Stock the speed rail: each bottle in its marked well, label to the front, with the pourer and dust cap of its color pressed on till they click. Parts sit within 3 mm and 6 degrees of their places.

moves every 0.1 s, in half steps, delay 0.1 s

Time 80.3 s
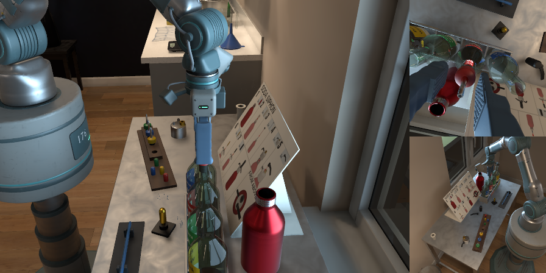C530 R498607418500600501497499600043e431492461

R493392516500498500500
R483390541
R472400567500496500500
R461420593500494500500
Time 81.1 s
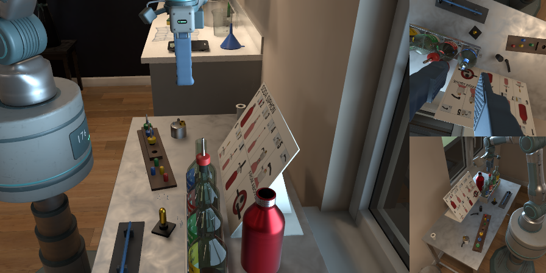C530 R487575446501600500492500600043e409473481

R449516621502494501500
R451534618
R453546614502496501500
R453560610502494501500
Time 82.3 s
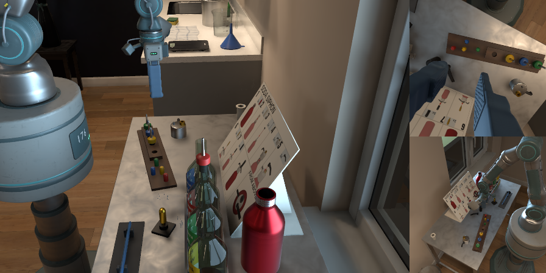C530 R462614510500600499481501598043e407470503

R464598581503496499500
R466598577503496499500
R469594572503496499500
R472584563503496499500
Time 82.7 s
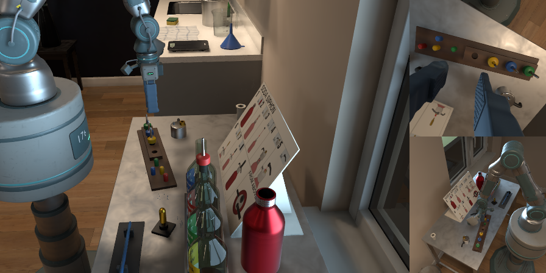C530 R456634527500600499478501598043e422479515

R477572554503496499500
R482558543
R485546533
R489532519
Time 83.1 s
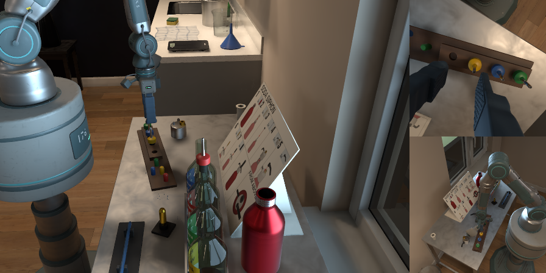C530 R452648537500600500476500597043e433490528

R492518509500498500500
R496506502
hold
hold
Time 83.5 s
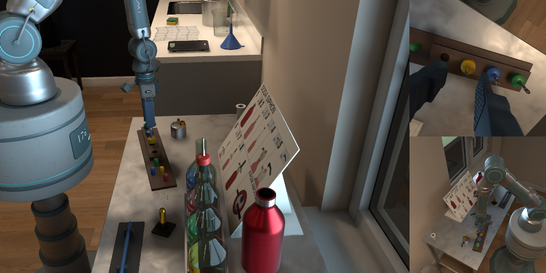C530 R451652540500600500475500597043e435494532

R498498499
hold
R498500496
hold
hold
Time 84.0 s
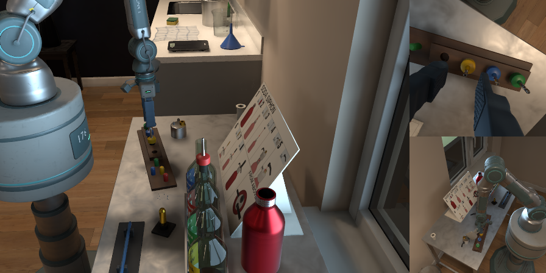C530 R451652540500600500475500597043e436494532

hold
R499504497
R502512497
R503528495
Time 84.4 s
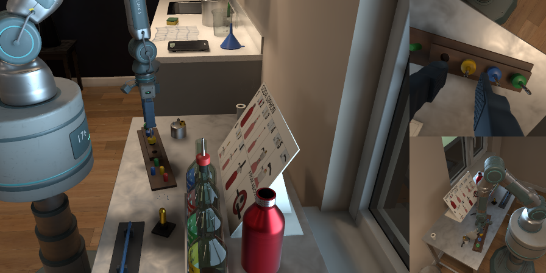C530 R451653539500600500475500597043e436495532

R503542495
R502554497
R499556497
R499550497
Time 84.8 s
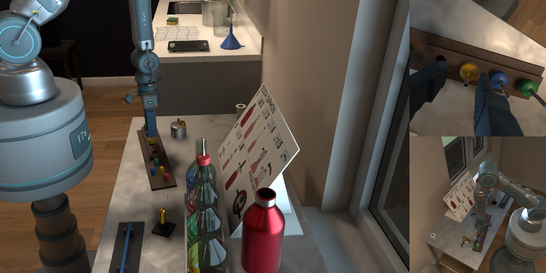C530 R452663539499600500475500597043e443502535

R498538496
R498524496
R499512497
R499504497
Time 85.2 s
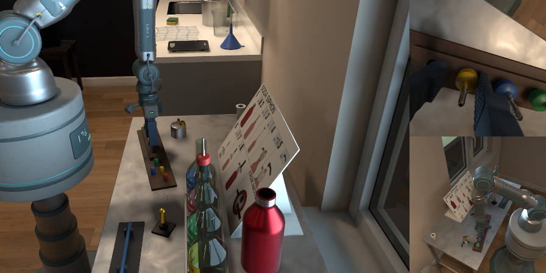C530 R452671538500600500475500597043e448511537

hold
hold
R497498498500500500460
R497498498500500500460
R498498499500500500460
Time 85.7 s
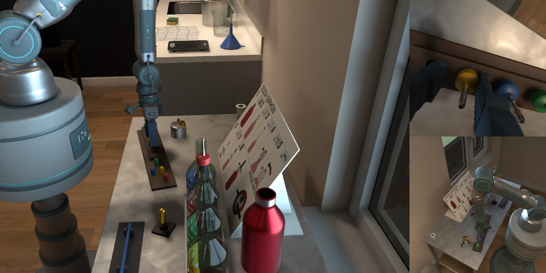C530 R452671538500600500475500597043e449512537

R499498497501500498469
hold
hold
R498498499
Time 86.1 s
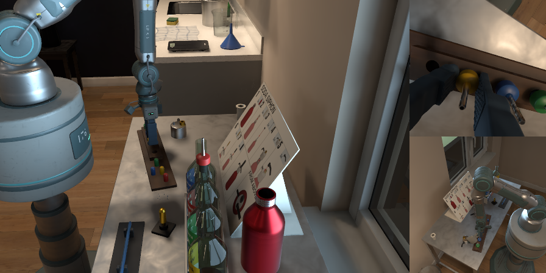C530 R452671538500600500475500597028e449512537

hold
hold
hold
hold
R498488499
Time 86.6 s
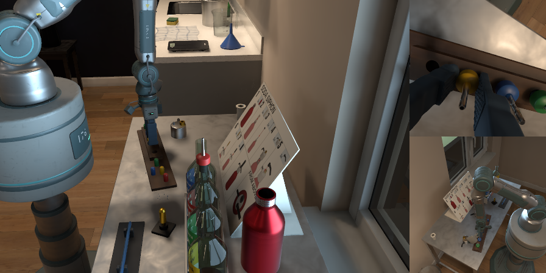C530 R452671538500600500475500597028e449512537

R498476499
R501454494
R502436485
R508416467
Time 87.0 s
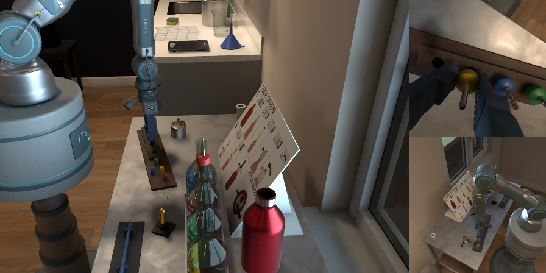C530 R452665538501600500475500597028e446507535

R512406449499500502500
R517402429
R521404417
R523410407
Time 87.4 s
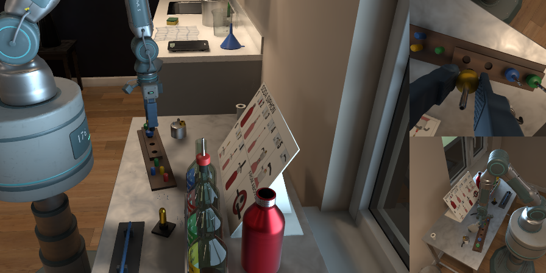C530 R455646526500600500475500597028e436491522

R524418400
R523426395
R525432392
R525438387
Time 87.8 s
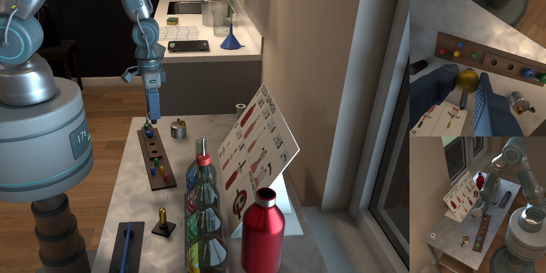C530 R460629506500600501475499597028e423478504

R527442384497502501500
R527446381497504501500
R528450382497506501500
R529454380497506501500
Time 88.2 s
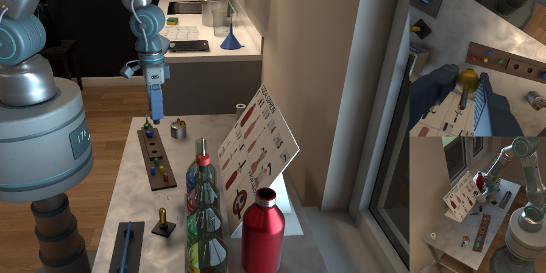C530 R466617481500600501477499597028e415474492

R529456380497506501500
R530458378497508501500
R532462379498508499500
R533464378498508499500
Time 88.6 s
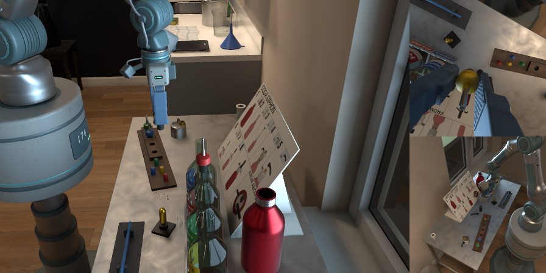C530 R472608456500600501482499598028e412474482

R533468378497508501500
R535470379497508501500
R536472377497508501500
R538476378498506499500
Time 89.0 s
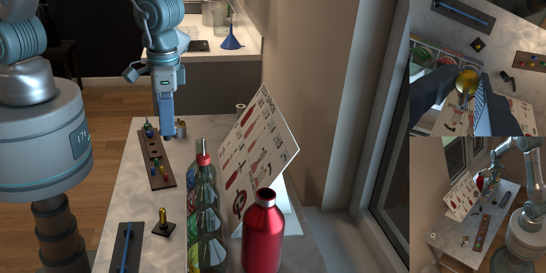C530 R479602431500600502487498599028e415478472

R539478379498506499500
R541484380498508499500
R544486379497508501500
R546492383498508499500
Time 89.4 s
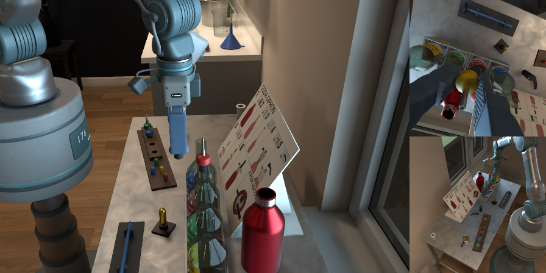C530 R487598405500600502492498600028e421486459

R544498391498506499500
R540504405498506499500
R536508419
R530514438
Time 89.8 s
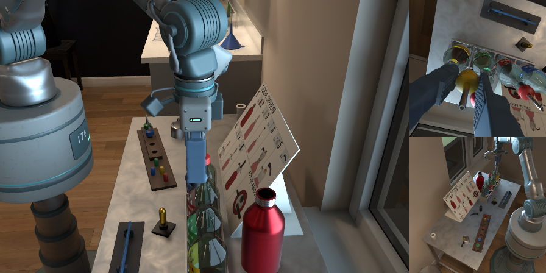C530 R496598383500600502497498600028e429501445

R522518455
R512516477
R504514493
R499506502
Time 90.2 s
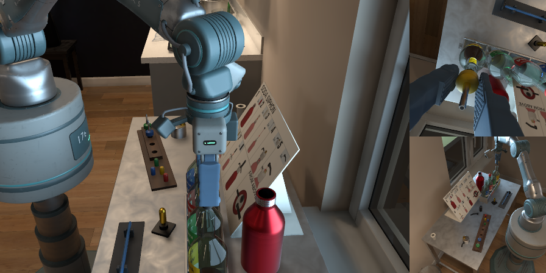C530 R500602374500600502497498600028e434512438

R498502503498500499500
hold
hold
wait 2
R497496505
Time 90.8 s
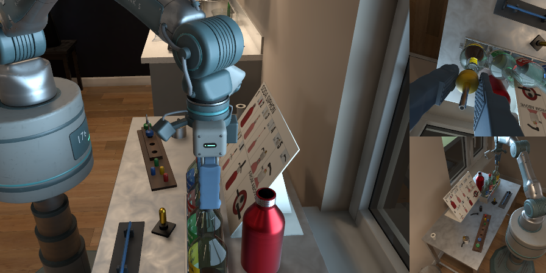C530 R500603374500600501497499600028e434513438

R496496507
hold
hold
hold
R498504503
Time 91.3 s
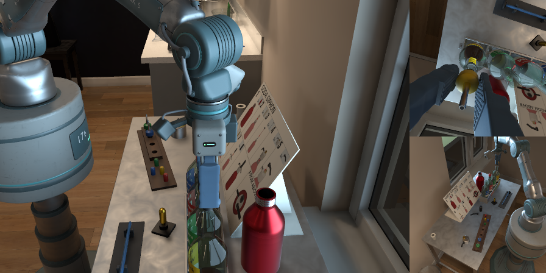C530 R500603375500600501497499600028e434512438

R498510503
R498514503
R498514503
R498516503
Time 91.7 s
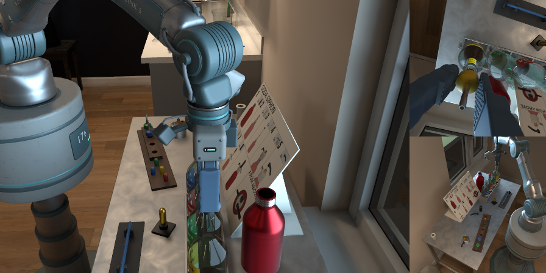C530 R500605375500600501497499600028e434513438

R498516503
R498520503
R498522503
R498524503
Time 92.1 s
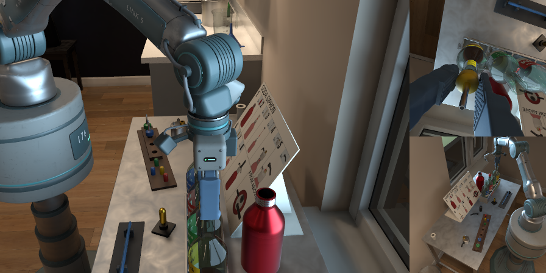C530 R500610375500600501497499600028e435514438

R497522501
R496520502
R498522503
R498528503
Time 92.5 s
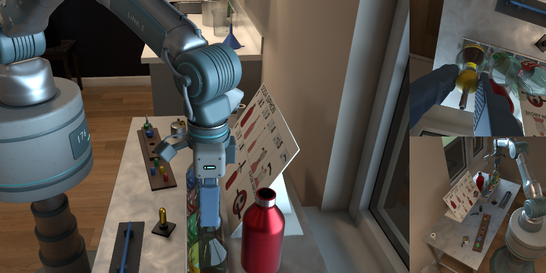C530 R500613375501600500497500600028e435516437

R498532503
hold
hold
hold
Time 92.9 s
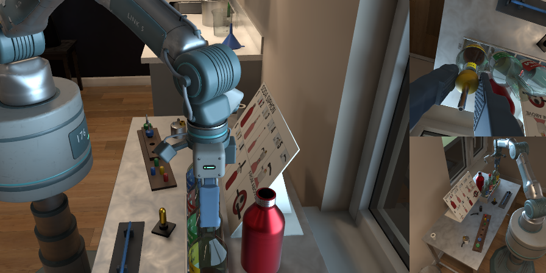C530 R500613375501600499497501600028e436516437

hold
R496514502
R498502503504500500508
R498498503
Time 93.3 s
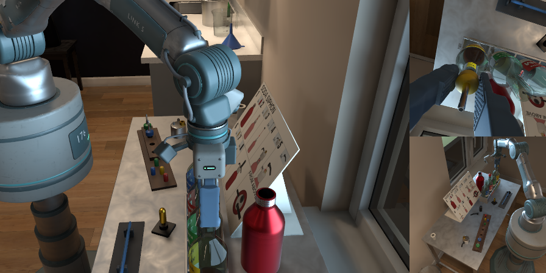C530 R500613375501600500497500600028e436516437

R495498504502500501514
hold
hold
hold
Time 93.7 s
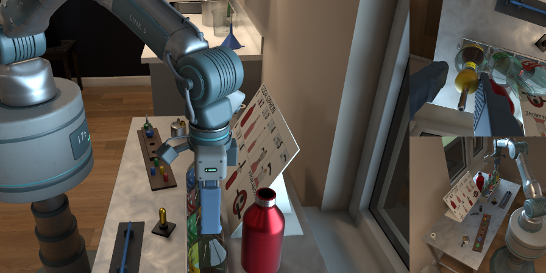C530 R500614375500600501497499600042e436516437

hold
R497492505
R498488508
R499480509
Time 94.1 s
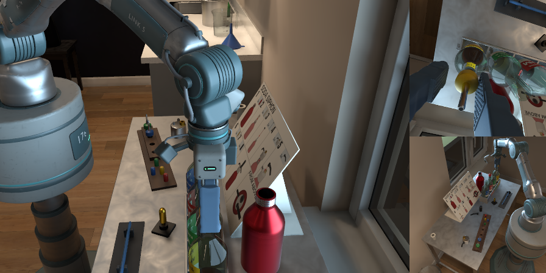C530 R500613375500600501497499600042e435516437

R499472506
R498452503
R496428502
R495400509
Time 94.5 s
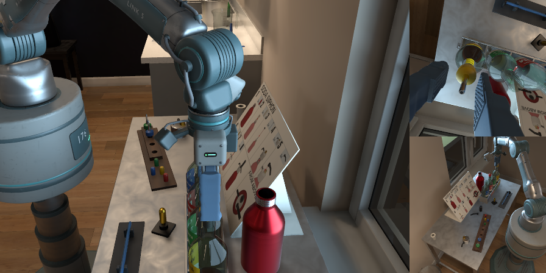C530 R500606376500600501497499600042e434513438

R492386518500500500503
R484384546500498500503
R476394572500498500503
R468410597500498500500
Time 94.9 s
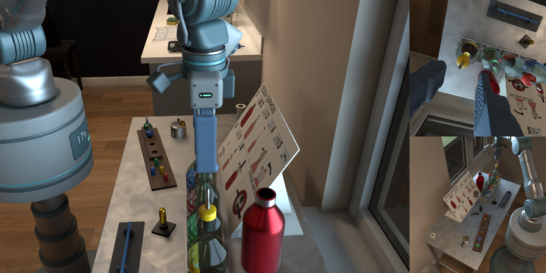C530 R498583382501600501496499600045e430503444

R464430611502496501500
R461450621502496501500
R460468625502496501500
R458486629502496501500
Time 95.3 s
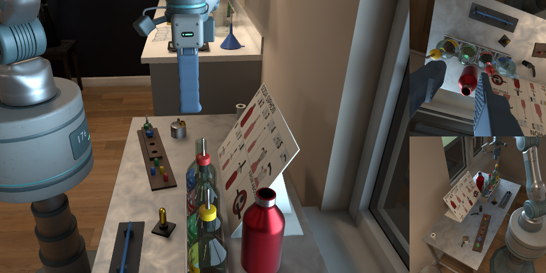C530 R491570405501600500494500600045e419485460

R456502630502496501500
R456518630502496501500
R457532628502494501500
R460546623
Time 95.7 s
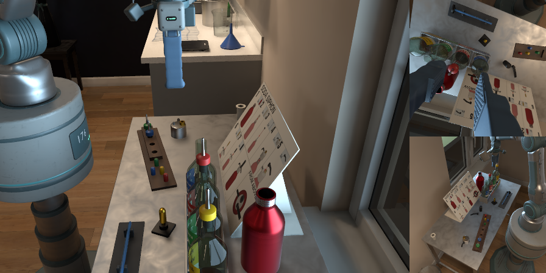C530 R483572431501600500491500600045e408473476

R460554618502496501500
R461560616500496500500
R462564615500494500500
R461568612503494499500
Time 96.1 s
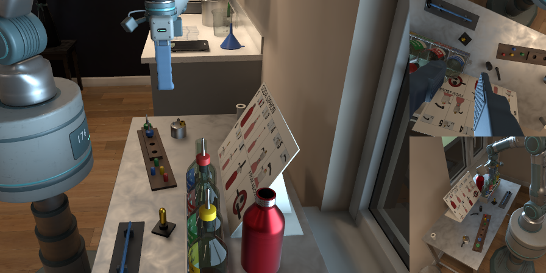C530 R476584456500600499488501599045e401469486

R463570609503496499500
R463570609503496499500
R465572610502496501500
R466574608503496499500
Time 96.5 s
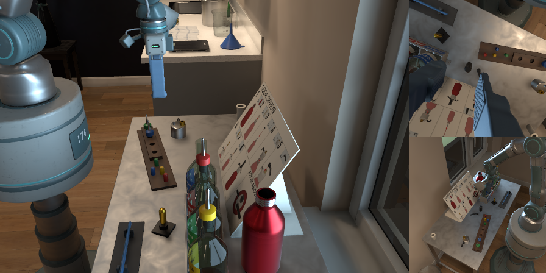C530 R468599479500600500485500599045e400468492

R466574608503496499500
R466572608503494499500
R465572610
R465572610503496499500
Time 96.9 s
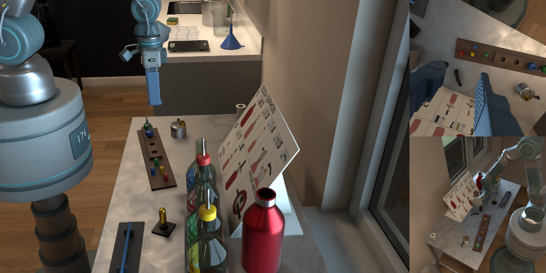C530 R462614501500600499481500598045e407470499

R466572608503496499500
R468572609503494499500
R468572609
R467572606503496499500
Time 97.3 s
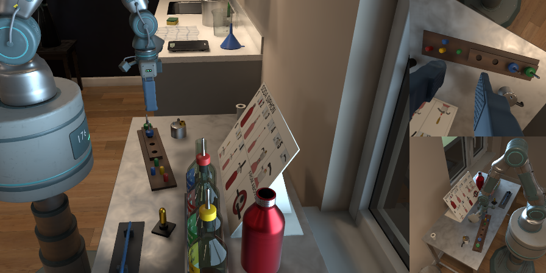C530 R455630524500600499478501598045e419476512

R469570600503496499500
R472564590503496499500
R477556577
R482546561
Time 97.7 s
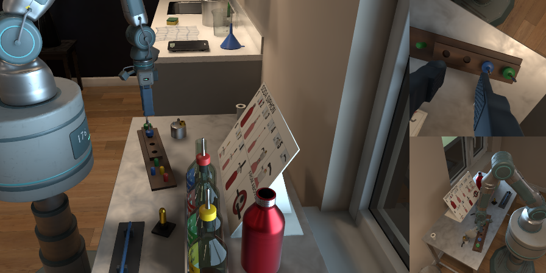C530 R449644544500600499476501597045e427486530

R487538546
R493526528
R495518513
R497508505
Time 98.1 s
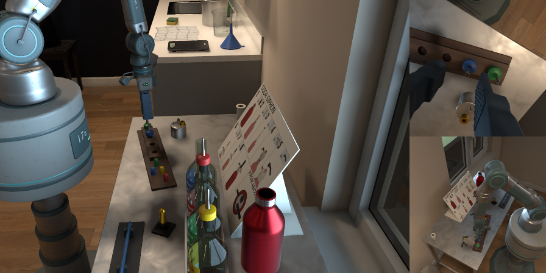C530 R447651553500600500476500597045e430494540

R499502502500498500500
hold
hold
R499504497
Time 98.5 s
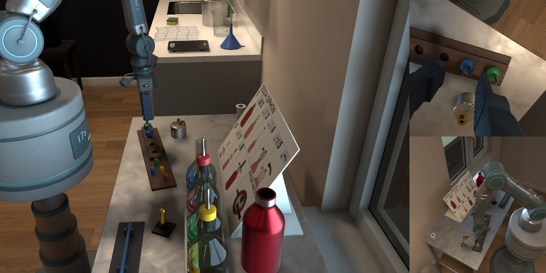C530 R447652553500600500475500597045e430495542

R501512494
R502528492
R503542495
R500554496
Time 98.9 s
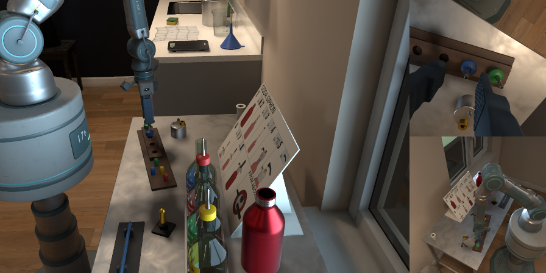C530 R448657552500600500475500597045e433498542

R499556497
R497548498
R497538498
R499524497
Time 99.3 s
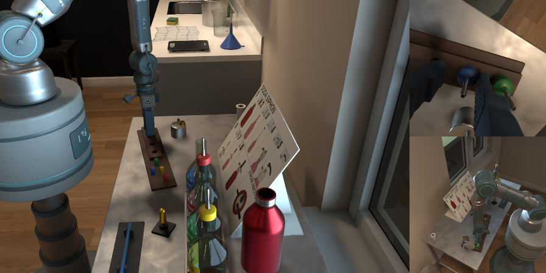C530 R448668552500600500475500597045e440508547

R500514496
hold
hold
hold
